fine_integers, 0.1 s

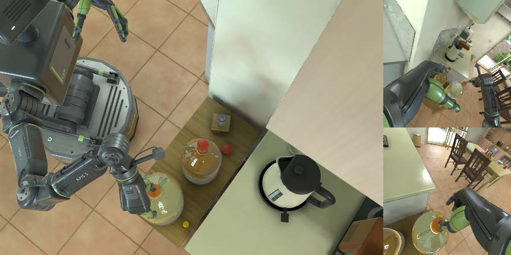R 523 -425 327, 25 8 -96, 29 -96 0, 32, tips 16 15 124, 15 79 125, 6 44 74, -10 40 66, -21 39 60. L 322 -73 542, 19 -88 -43, -96 -25 10, 96, tips 15 12 123, 21 -106 124, 4 -106 125, -13 -107 122, -28 -104 102. Base. Camera 653 -532 1399, -6 30 -95, 98 20 0
52258,-42509,32739,-30376,-4560,-4130,3191,1560,1458,12428,1464,7911,12545,638,4386,7413,-961,3987,6592,-2099,3877,5958,32174,-7267,54224,17690,-12830,10209,9600,1503,1197,12309,2111,-10564,12424,397,-10618,12530,-1256,-10691,12154,-2815,-10437,10222,0,0,0

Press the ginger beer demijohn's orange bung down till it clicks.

52194,-42516,32287,-30376,-4562,-4133,3199,1541,1384,12413,1466,7931,12546,640,4402,7359,-967,3982,6578,-2087,3917,5921,32191,-7265,54214,17687,-12841,10224,9600,1501,1195,12310,2112,-10563,12425,397,-10616,12531,-1257,-10692,12153,-2816,-10436,10223,4,1,0
